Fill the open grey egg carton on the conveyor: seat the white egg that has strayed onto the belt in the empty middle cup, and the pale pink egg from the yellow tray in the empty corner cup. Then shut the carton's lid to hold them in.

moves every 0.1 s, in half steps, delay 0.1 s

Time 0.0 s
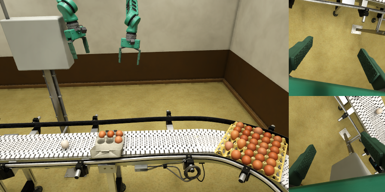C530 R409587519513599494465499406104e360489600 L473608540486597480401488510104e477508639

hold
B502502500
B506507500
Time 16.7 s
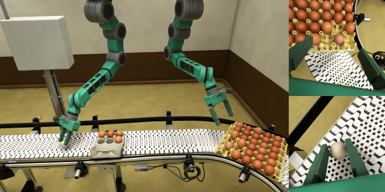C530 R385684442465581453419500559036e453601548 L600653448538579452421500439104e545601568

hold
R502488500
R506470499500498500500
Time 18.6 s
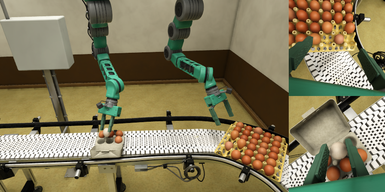C530 R445668445478581445407499536036e425596566 L600653448538579452421500439104e546601568

hold
hold
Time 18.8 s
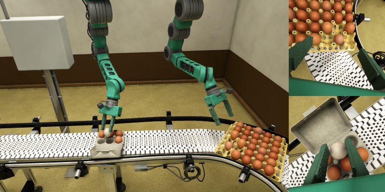C530 R445668446479581445407500536036e425596566 L600653448538579452421500439104e546601568

R505510495502502500500
R509520492
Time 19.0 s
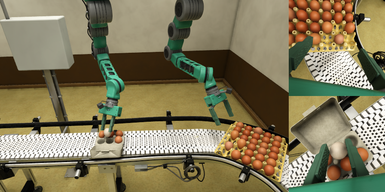C530 R445669446479581445407500536036e425596566 L600653448537579452421500439104e545601568

R509534492
R506546497500502498500
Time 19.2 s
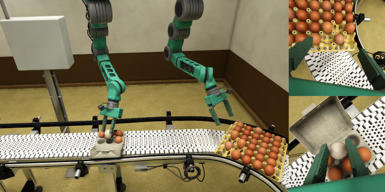C530 R447671445479581446407500537036e425597564 L600653448538579452421500439104e545601568

R502548500
R502540500
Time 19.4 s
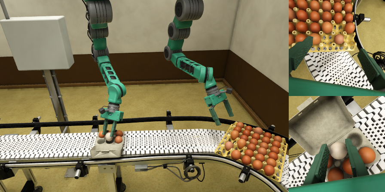C530 R447676444479582446407500537036e426598563 L600653448538579452421500439104e546601568

R500530500
R500520500
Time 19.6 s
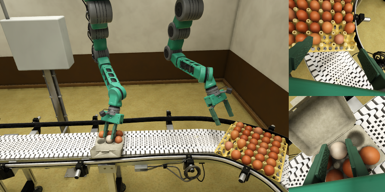C530 R447680444479582446407500537036e426599562 L600653448538579452421500439104e545601568

R500512500
hold
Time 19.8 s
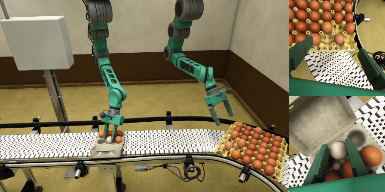C530 R447682444479582446407500537036e426599561 L600653448538579452421500439104e545601568

hold
hold
R500498500500500500505 L503504493500496500460
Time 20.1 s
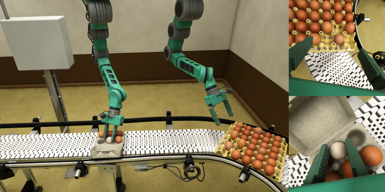C530 R447683444479582446407500537036e426599561 L600653448538579452421500439104e545601568

L504510487500492500460
R500488500 L508520474500486500460
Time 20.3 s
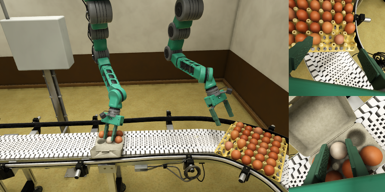C530 R447682445479582446407500537036e426599561 L600654448538579452422500437104e546601568

R500476502 L512530465500480500500
R503456506 L515538457500474502500
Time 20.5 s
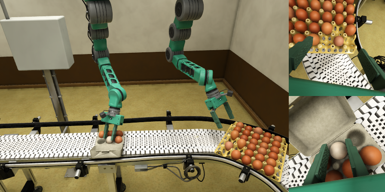C530 R447681445479582446407500537037e426599561 L601656445541579455426500433103e548603565

R502440510500500500510 L515542455502472502460
R484430511500502502500 L512546463502478502461
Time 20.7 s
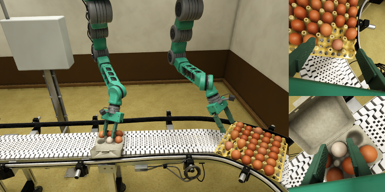C530 R447676445479582446407501537043e425598563 L603660440544580459433499426088e551606560

R460432513500506502500 L510546474500488500500
R429448510498508502500 L508540488500496500500
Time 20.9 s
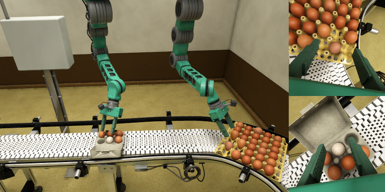C530 R445668446478581446408500538050e424596565 L604665436547580463438500421070e553608553

R406470508498512500500 L505528495
R395478503496514501500
